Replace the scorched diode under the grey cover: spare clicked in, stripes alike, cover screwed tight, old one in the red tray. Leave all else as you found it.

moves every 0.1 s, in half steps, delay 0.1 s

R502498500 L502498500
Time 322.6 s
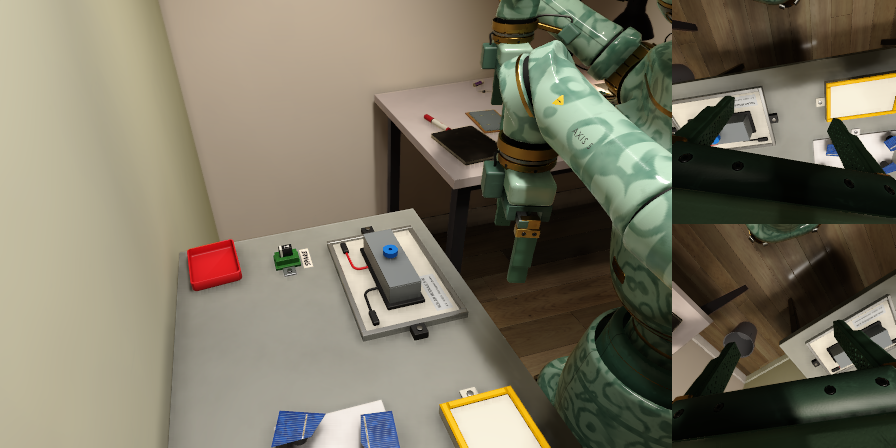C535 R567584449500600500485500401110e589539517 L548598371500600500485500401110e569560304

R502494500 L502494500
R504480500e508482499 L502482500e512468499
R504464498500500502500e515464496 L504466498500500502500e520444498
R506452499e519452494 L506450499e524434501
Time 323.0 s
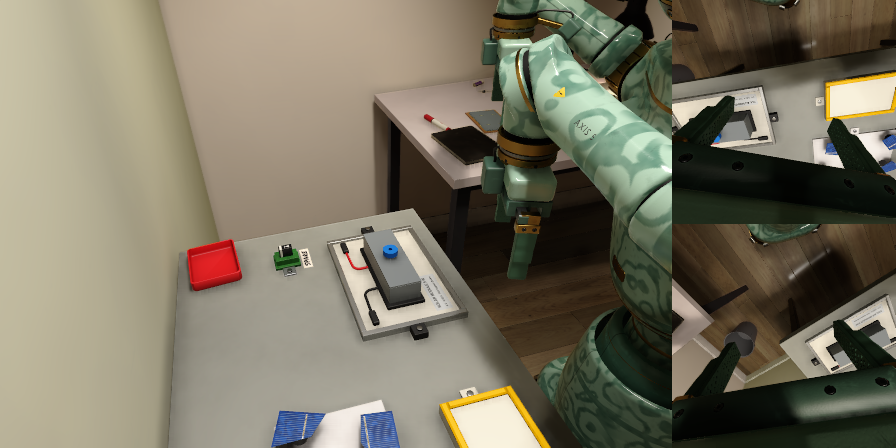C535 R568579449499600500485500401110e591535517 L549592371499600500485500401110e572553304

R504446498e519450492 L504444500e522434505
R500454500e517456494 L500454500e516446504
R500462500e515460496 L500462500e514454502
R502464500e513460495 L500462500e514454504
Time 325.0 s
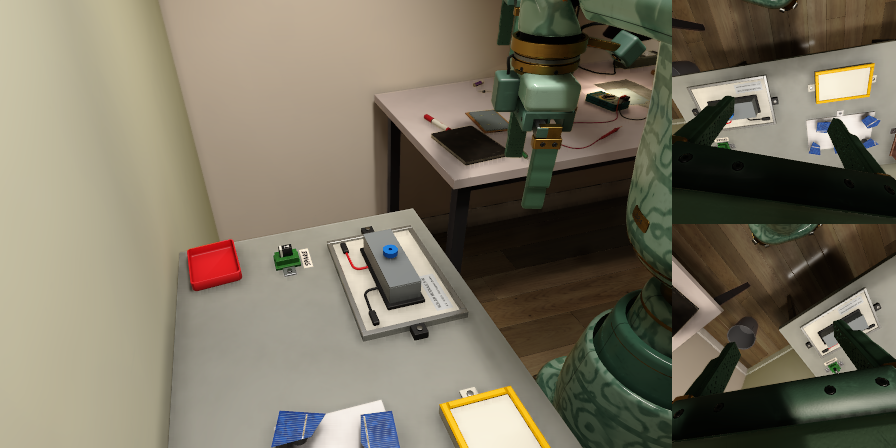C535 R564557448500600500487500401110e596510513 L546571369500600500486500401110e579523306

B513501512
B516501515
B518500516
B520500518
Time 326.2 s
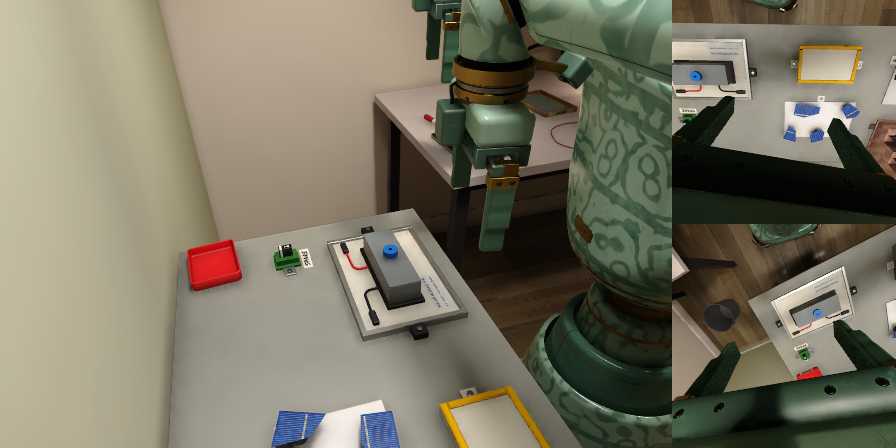C535 R532557431500600500504500400110e551510501 L528571351500600500504500400110e571523294

B525501522
B524501521
B523500521
B521500519
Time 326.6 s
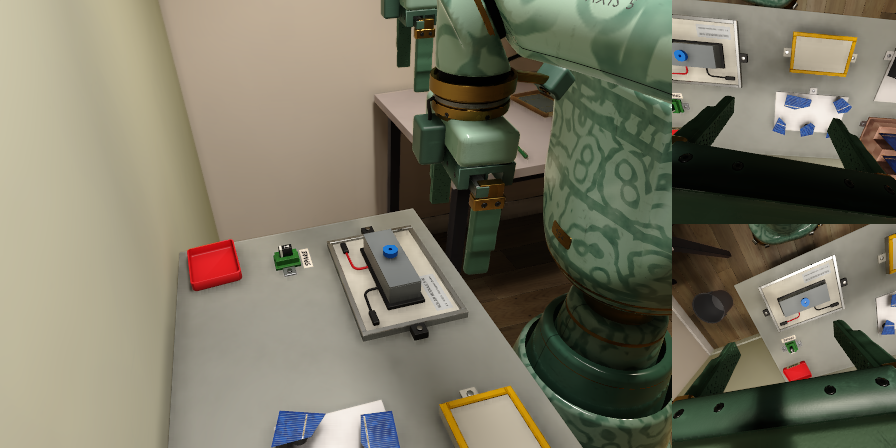C535 R520557424500600500511500401110e534510495 L521571344500600500510500401110e569523290

B518501517
B516501515
B514500513
B512500510
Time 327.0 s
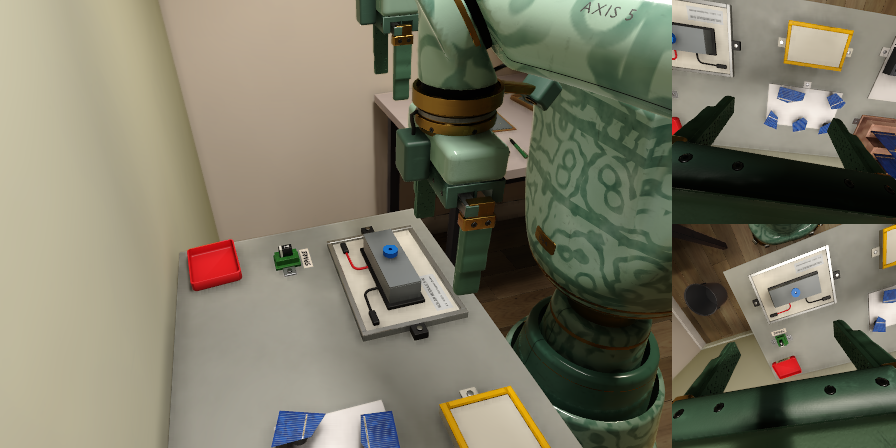C535 R513557418500600500515500401110e524510490 L518571338500600500515500401110e567523286

B509500508
B506500506
B503500503
hold
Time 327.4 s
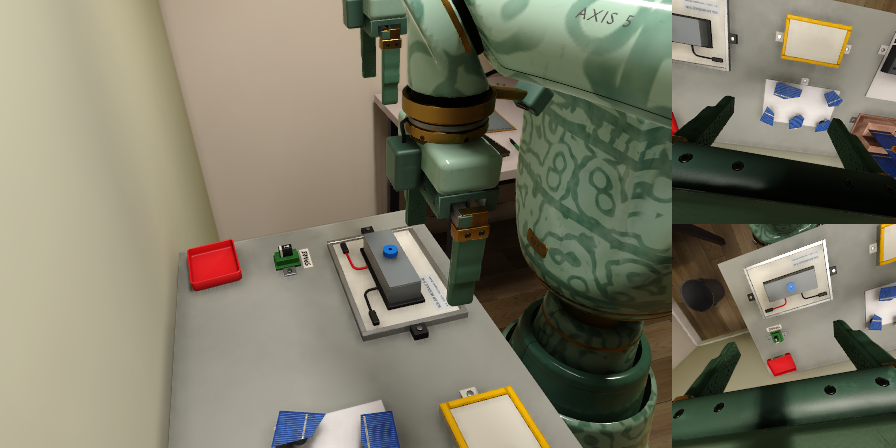C535 R510557416500600500517500401110e519510488 L516571336500600500517500401110e567523285

hold
R494516513500512500500 L501506512500522500497
R487536527500526500493 L501516526500548500492
R479558542500540500500 L499526540500574500500
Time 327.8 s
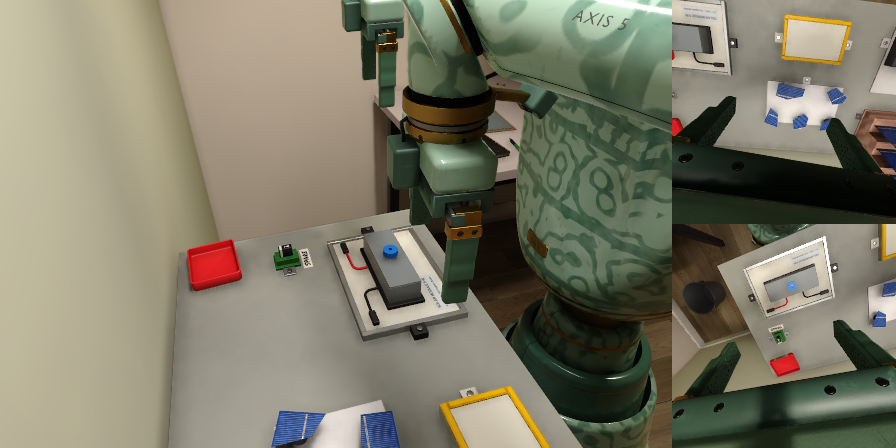C535 R508563419500600500504500400103e519513490 L516573340500600500492500400102e564524286

R473574553500550500495 L498532552500594500494
R473580559500556500500 L499536556500604500500
R470580561500558500496 L499536556500608500494
R471582559500558500500 L499538558500610500500
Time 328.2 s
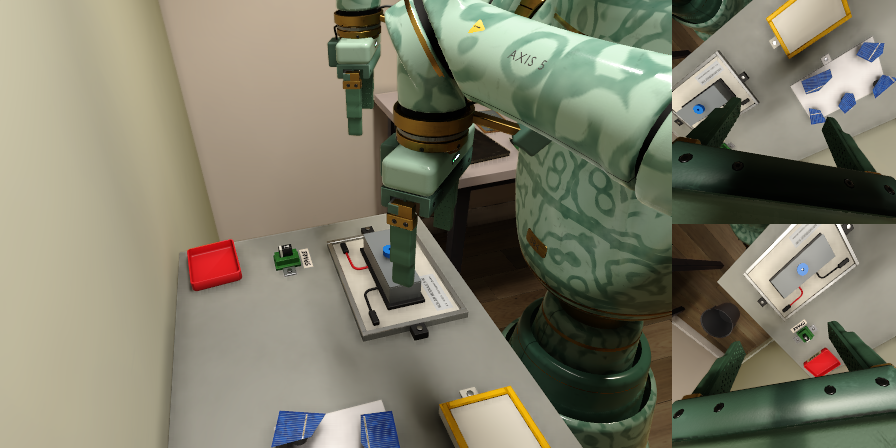C535 R502578431500600500467500406094e518524502 L516580350500600500431500428090e554532290

R471582559500556500495 L499538558500610500494
R470582561500558500500 L499536558502610500500e451560536
R470580561500558502495 L499536558502610500495e453564541
R471580559500556502500 L499536556500608500500e456564545
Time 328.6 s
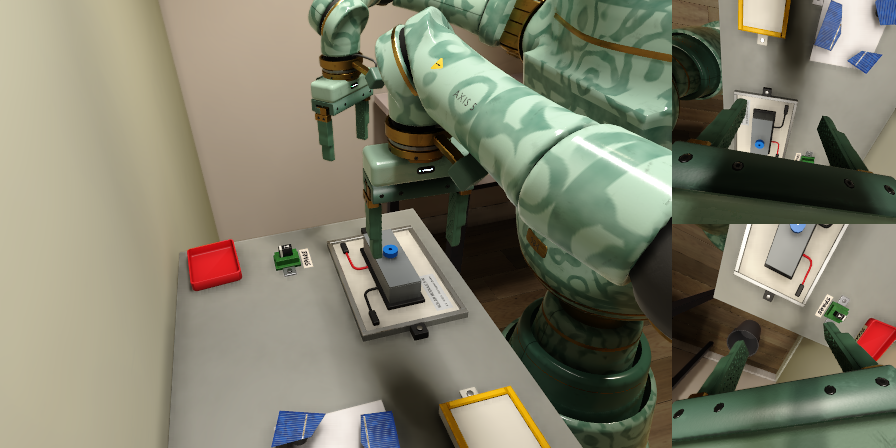C535 R496596444500600499430500428084e521536512 L515588363500600500400500503079e543544298

R471580557500556500496 L499536556500610500494
R471578557500556500500 L499536558502610500500
R473574553502552500500 L499538558502610500494
R479558542502542500500 L497536556500608502500e477572556
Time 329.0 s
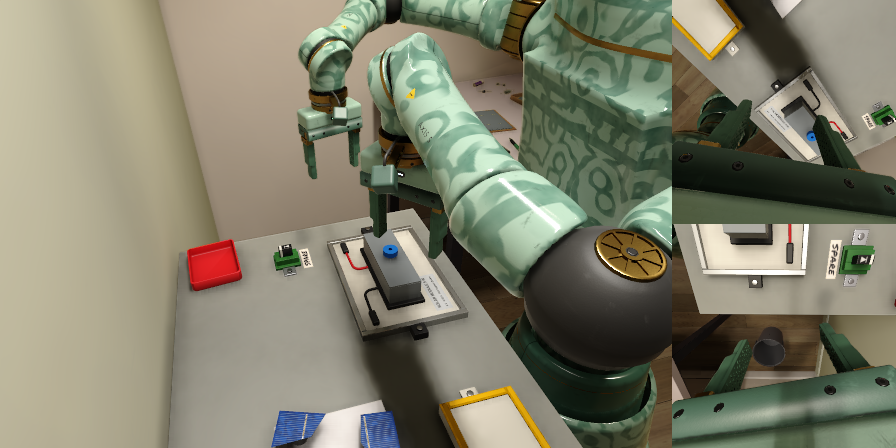C535 R489614456501600500407500463080e524546519 L514597375501600500435501576067e536558309

R486538529500528502500 L497536556502610502494e481570560
R494518513500514502500 L499536558502610502500e485556559
R500504504500504500497 L499536558500610502494e487542555
R500498500 L499536558500610502500e491536555
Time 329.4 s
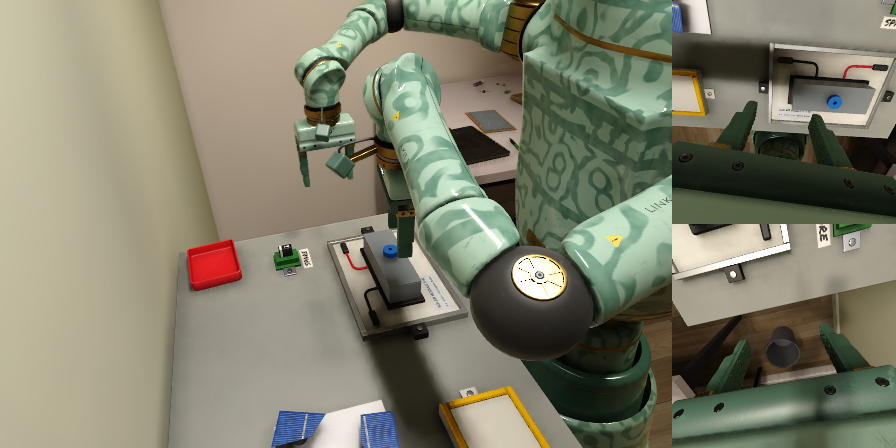C535 R487619460501600500403500476077e525549520 L513606390500600499523501597055e532570323

L499538556502608500494e495540554
L499536556502608500500e499542554
L497536556502608502495e501536555
L497534556502606502500e503532555
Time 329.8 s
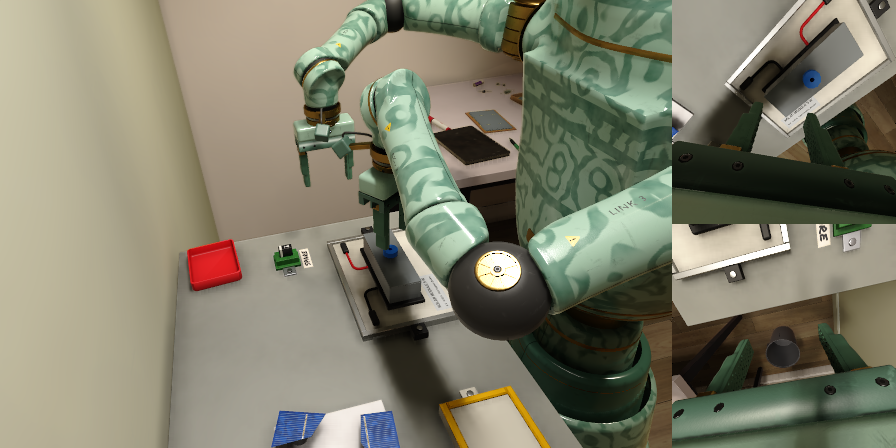C535 R487619460500600500403500476077e525548520 L513613400501600500582500558044e531579335

L500532552502598502500e506532551
L499526540502578502500e504520537
L499518526500554502500e503512525
L501508512500526500500e503506512
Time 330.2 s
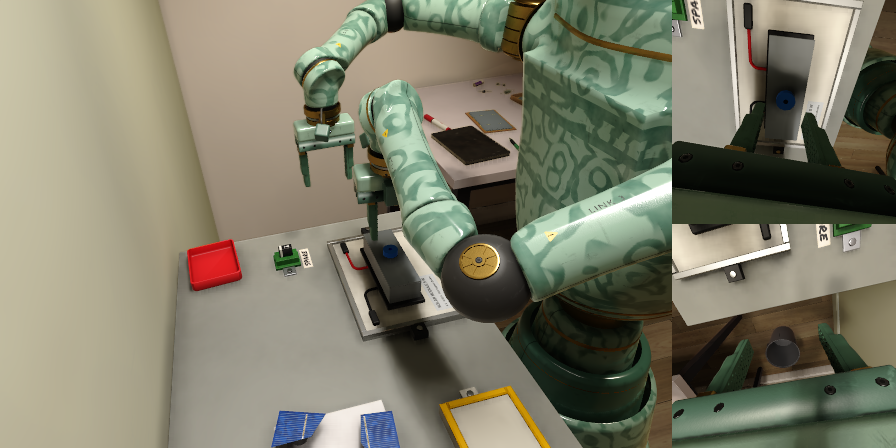C535 R487619460500600500403500476077e525549520 L512619409500600499600500503044e532583344

L502500504502508500497
L500498500502500500497
hold
hold
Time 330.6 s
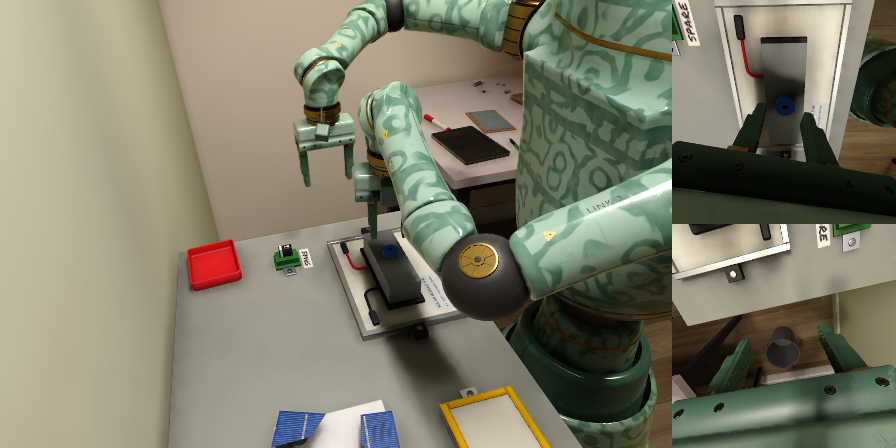C535 R487619460500600500403500476077e525548520 L512620410500600500600500499041e532584344

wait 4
R502498498
hold
hold
hold
L502510498500512500500
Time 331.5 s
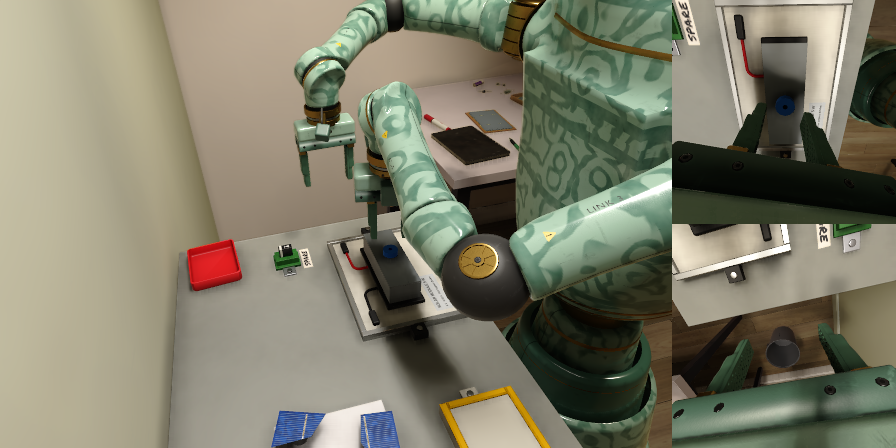C535 R487619460500600500403500476077e525548520 L512620410500600500600500499041e532584344

L504522497500524502497
L504532497500528502500
L502538496500524500500
L502534498500514500500
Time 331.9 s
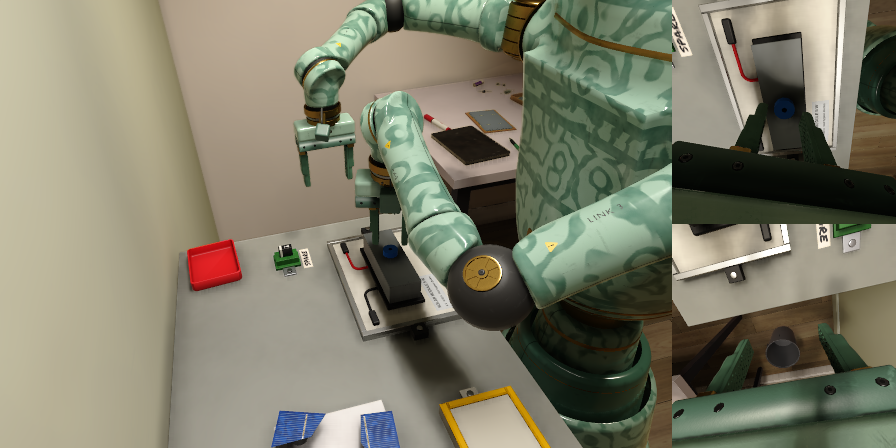C535 R488619460500600500403500476077e525548520 L513625409500600500599500483038e536591344

L500524498
L500512500
L500504500500496500478
L500498500500472500500
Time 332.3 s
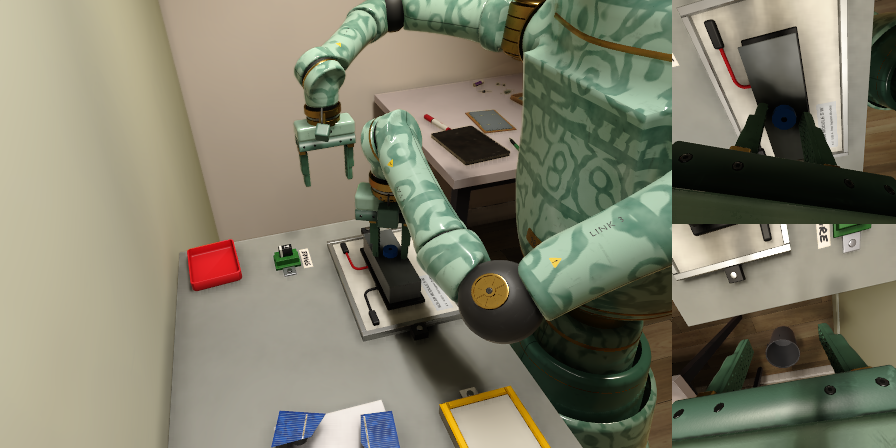C535 R488619460500600500403500476077e525548520 L513630409500600500598500479038e538594345

L502498500500442500500e493490495
L500498500500414500500
L500498500500396500500
L502498498500388498500e487474490
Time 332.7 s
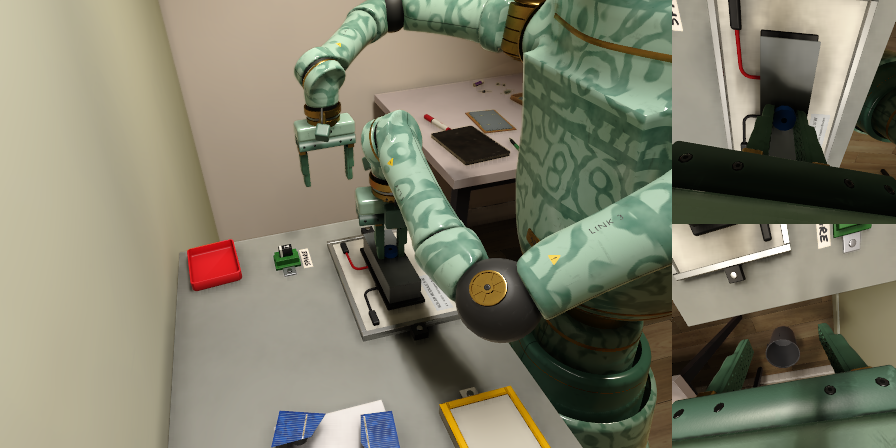C535 R488619460500600500403500476077e525549520 L513630409500600500596500528024e535590343

L502498498500386498500
L502498498500386498500
L502498498500386498500e487476494
R500498500 L502498498500386498500
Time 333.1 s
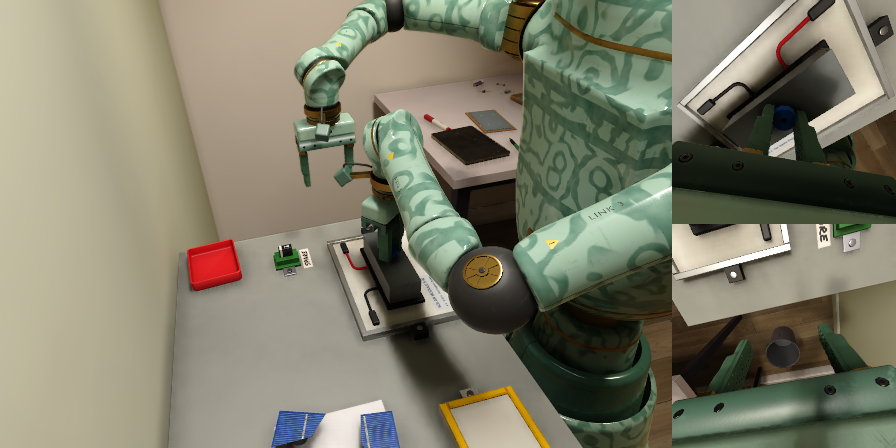C535 R488619460500600500403500476077e525549520 L513630409499600500541501591024e533584341

L502498498500386496500
L502500498502384496500e491476495
L502500498502386498500
L502500498502386498500
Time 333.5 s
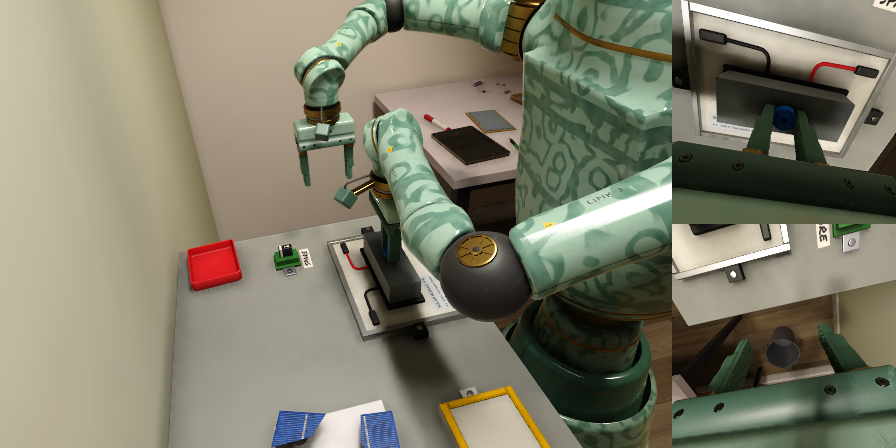C535 R487619460500600500403500476077e525548520 L513629409499600499458501591024e530578341

L502500498502384498500e493478493
L502500498502386498500
L502500496502386500500
L502500496502386500500e495480491
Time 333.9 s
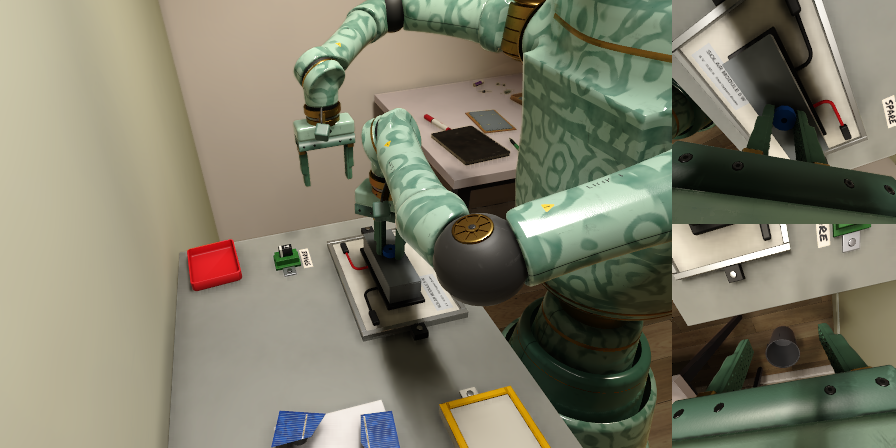C535 R487619460500600500403500476077e525549520 L513629409500600498404500528024e528572340

L502500496502386500500
L502500496502384500500
L502500496502386502500
L504500497500386502500e497478496
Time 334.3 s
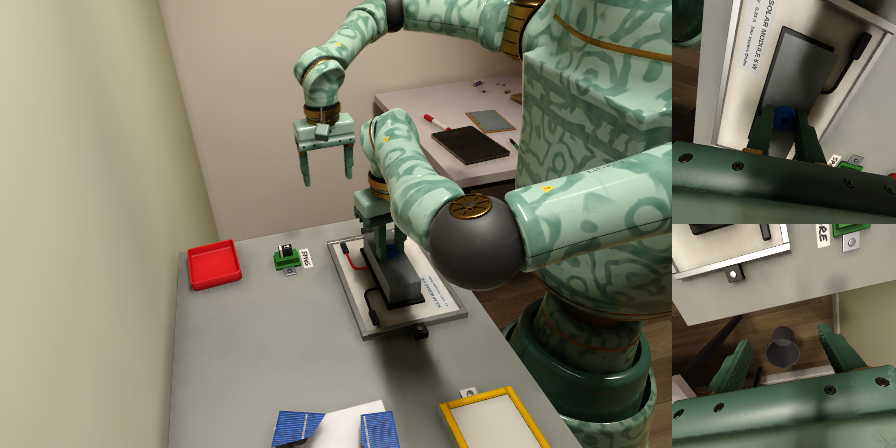C535 R487619460500600500403500476077e525549520 L513629409501600499423500436024e527566340

L504502497500386502500
L505502495500386502500
L505502495500386502500
L505502495498392500500
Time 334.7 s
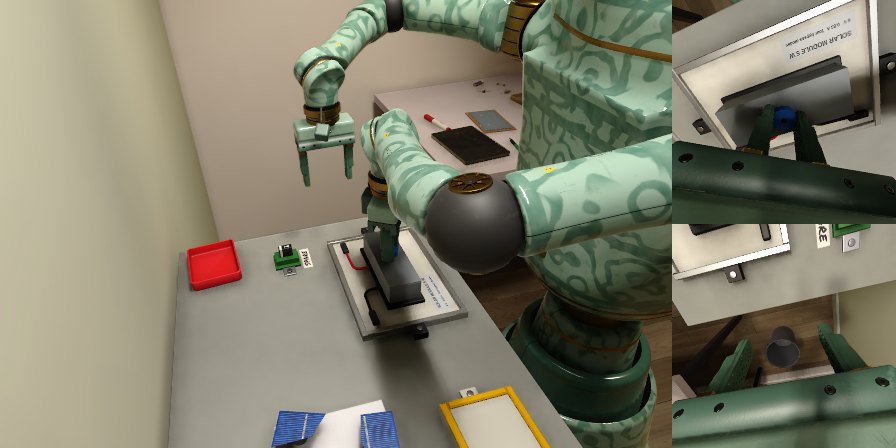C535 R487619460500600500403500476077e525548520 L513629409500600500498500400024e526561340

L505502495498402500500
L505502495498440500500e500490502
hold
hold
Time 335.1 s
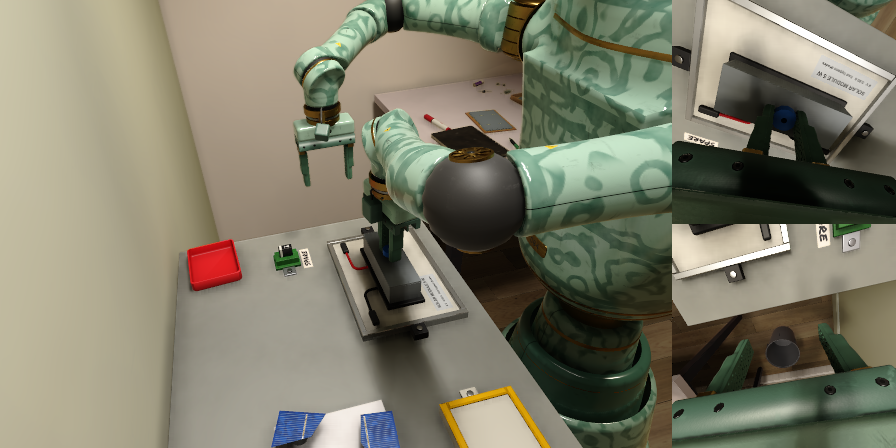C535 R487619460500600500403500476077e525548520 L513629409500600500543501410024e526558340

L505502495498500500500
hold
hold
L502498498500500500500
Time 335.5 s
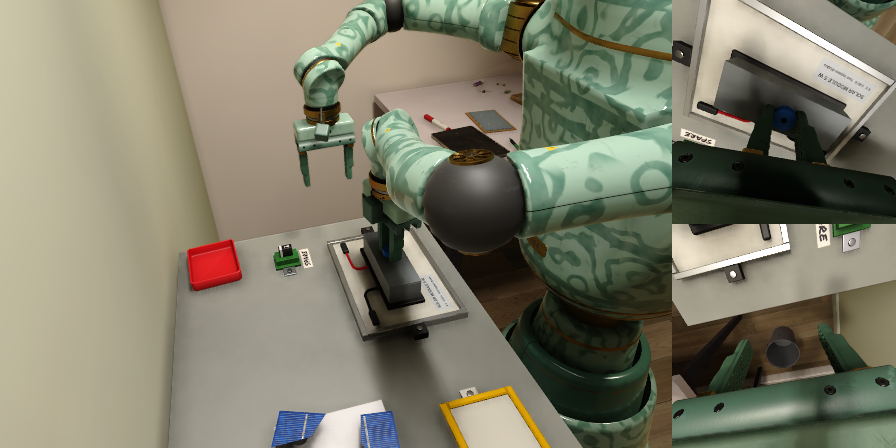C535 R487619460500600500403500476077e525548520 L513629409500600501544501410024e526557340

hold
hold
hold
L502498500500500500500
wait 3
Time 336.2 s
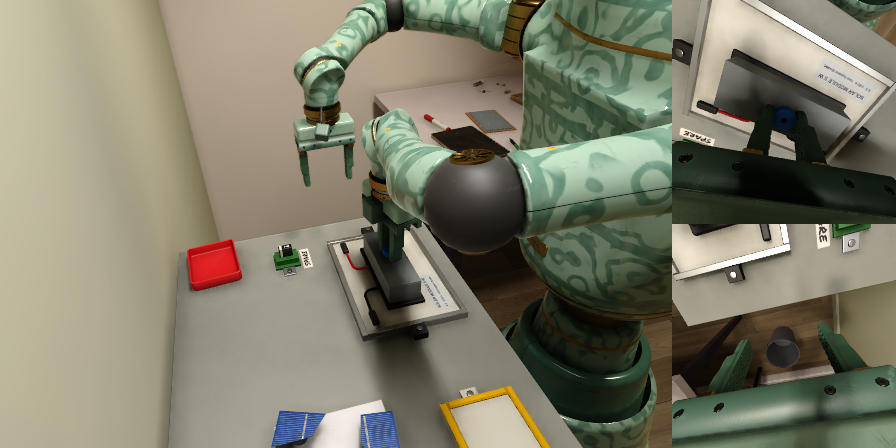C535 R487619460500600500403500476077e525548520 L513629410500600501545501411024e526557341

L502500498500506500513
L502500496498532500500
L502500496498560500500
L502500498500586500500
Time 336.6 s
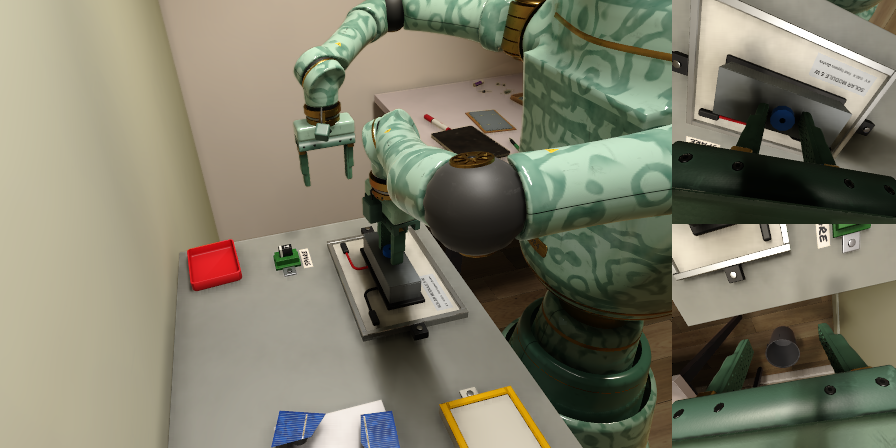C535 R487619460500600500403500476077e525548520 L513629409500600500523500403037e526559340

L502500500500602500500
L502500500500610500500
L500500500500612500500e506532497
L500500500500612502500
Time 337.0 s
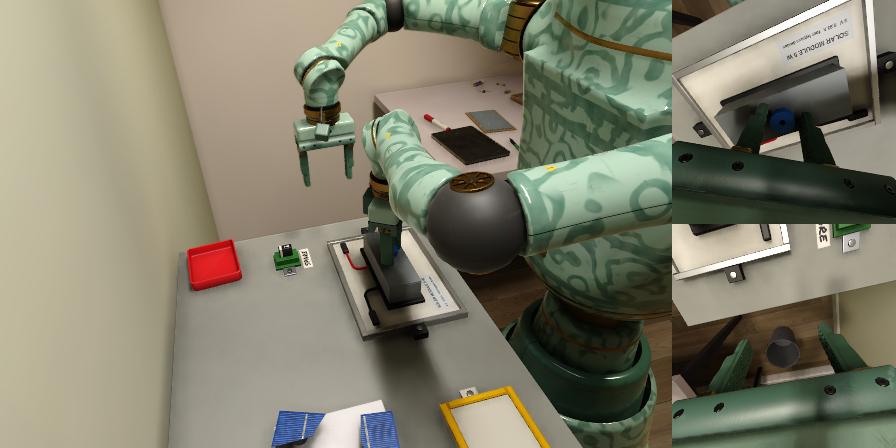C535 R487619460500600500403500476077e525548520 L513629409500600500437500422037e527565339

L500500500500614502500
L502498500500614500500
L500498500500614500500e506530499
L500500500500612500500
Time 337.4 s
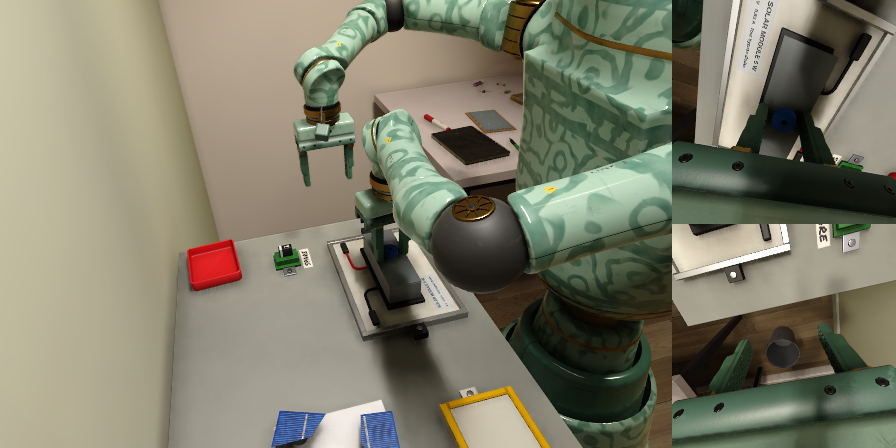C535 R487619460500600500403500476077e525548520 L513629409500600500401500486037e528571339

L500500500500612500500
L502498500500612502500
L502498500500612502500e510528503
L500498500500612502500
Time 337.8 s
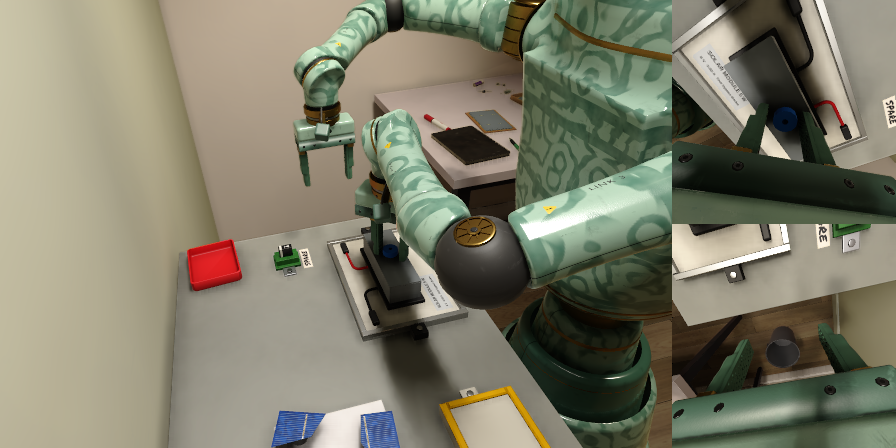C535 R487619460500600500403500476077e525548520 L513629409500600500431500573037e530576340

L500500502500614500500
L500500502500612500500
L500500500500612502500e512528503
L500498500502612502500
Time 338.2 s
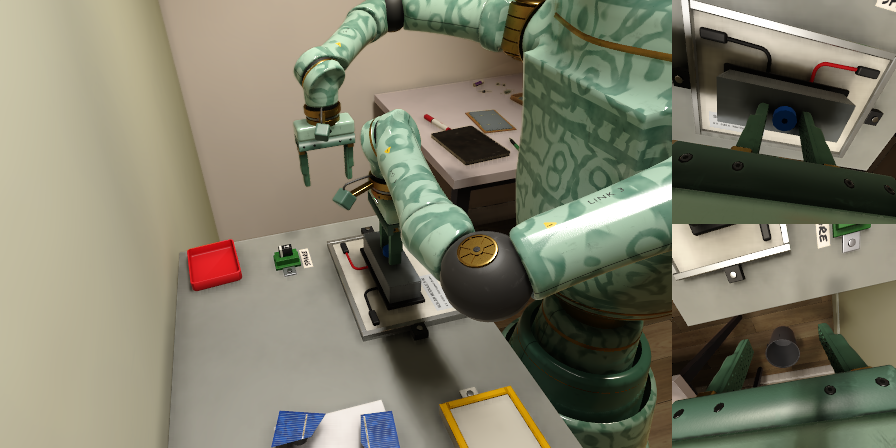C535 R487619460500600500403500476077e525548520 L513629409500600499499501600037e532582341

L502498500500612500500
L502500500500612502500e513526508
L500500500500614502500
L502498500500614500500e513528510
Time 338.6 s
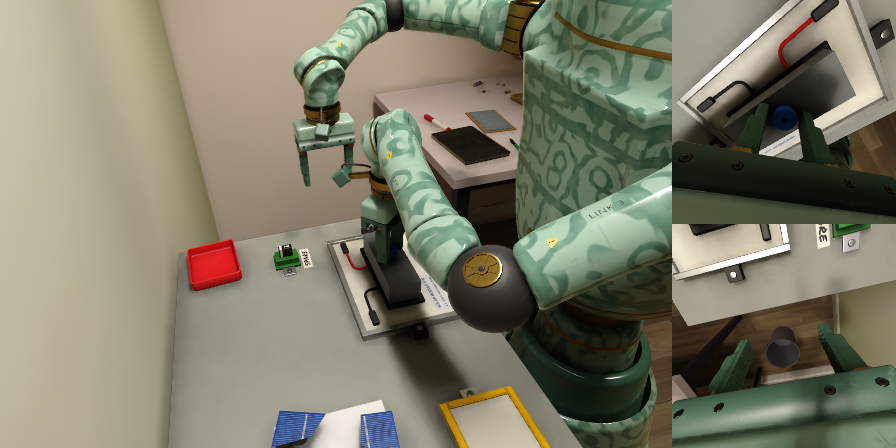C535 R487619460500600500403500476077e525548520 L513629409500600499581500559037e534587342

L502498500500612500500
L500500500500608502500
L498498500500592502480
L500500500500528500500e505510505
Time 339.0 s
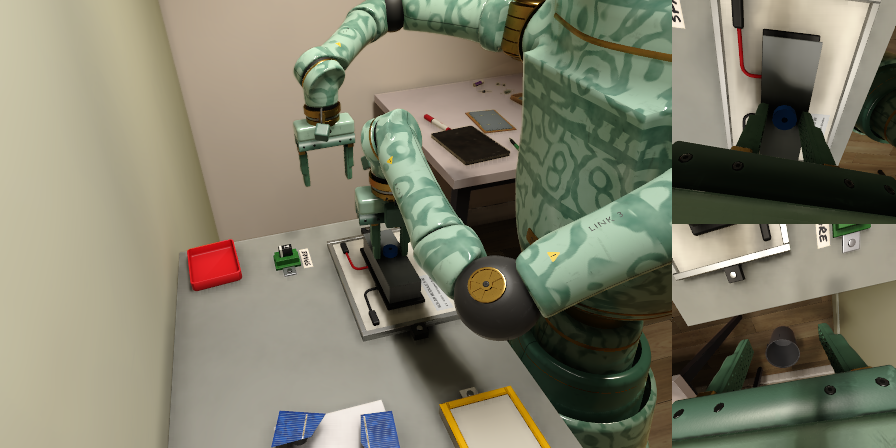C535 R487619460500600500403500476077e525548520 L513629409500600500600500493025e537592344

L500500500500462500500
L500500500500414500500
L500500500500390500500e487476490
L500500500500382500500
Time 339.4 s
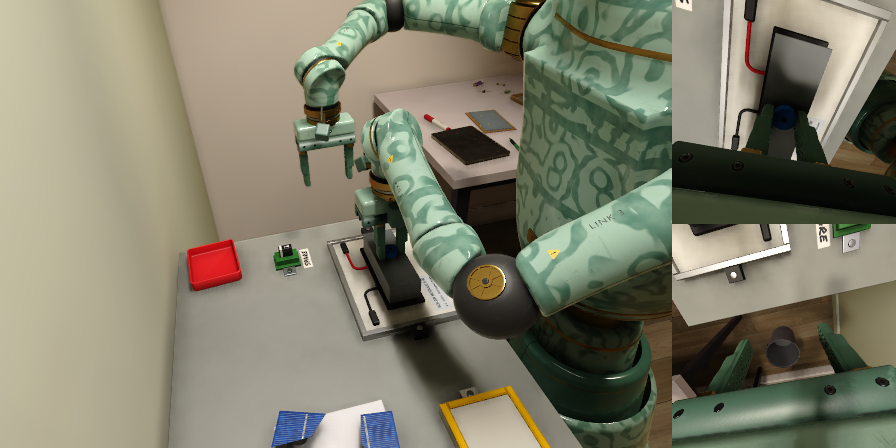C535 R487619460500600500403500476077e525548520 L513629409500600500583501556025e535589343

L500500500500382498500
L500500500500382498500e489476493
L500500500500380498500
L500500500502380498500
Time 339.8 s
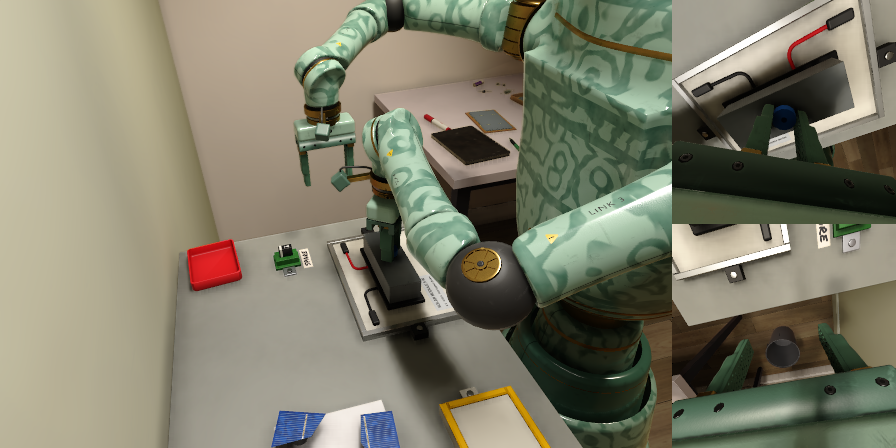C535 R487619460500600500403500476077e525548520 L513629409499600499519501598025e532583341

L500502500502382498500e491478495
L500502500502380498500
L500502500502382498500
L500502500502380498500e493478495
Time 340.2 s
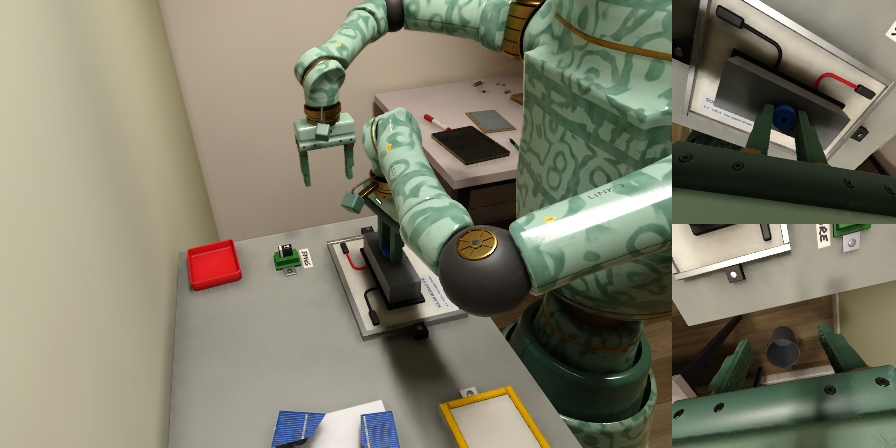C535 R487619460500600500403500476077e525548520 L513629409500600499436501577025e530577340

L500502500502380500500
L500502500500380500500
L500502500500380500500e494478497
L500502500500382500500
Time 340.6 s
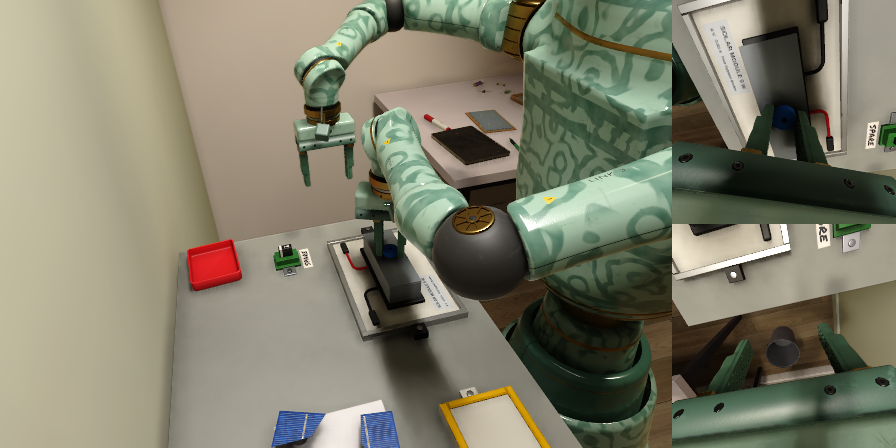C535 R487619460500600500403500476077e525548520 L513629409500600499400500497025e528571340

L500504498500382500500
L500504500500380500500
L500504500500380500500e496478502
L500504500500382500500
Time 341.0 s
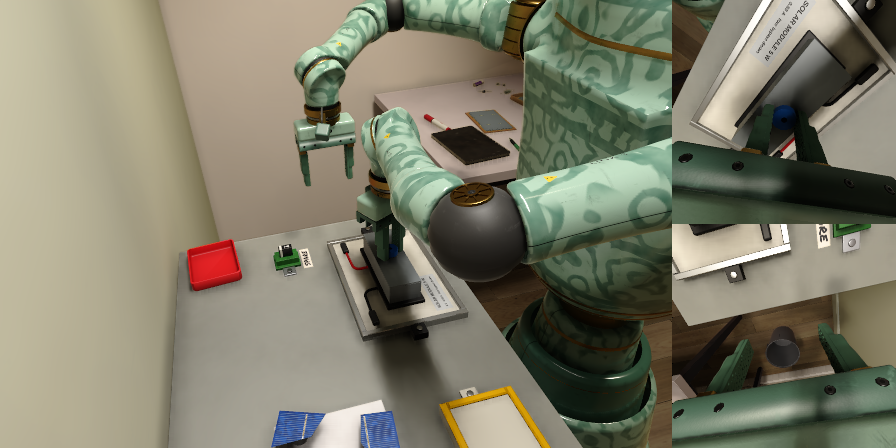C535 R488619460500600500403500476077e525548520 L513629409500600499440499420025e527565340

L502504500500382500500
L502504500500380500500
L502504500500382500500
L502504500500386500500e497478506
